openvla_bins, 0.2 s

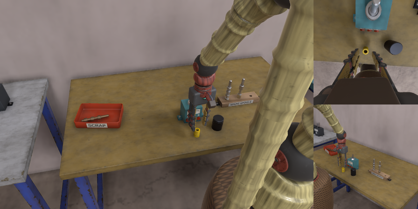R 173 76 996, 2 76 65, 95 -22 23, 44. Camera 1610, -2 -76 -65

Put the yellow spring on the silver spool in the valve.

128 136 135 128 128 128 85
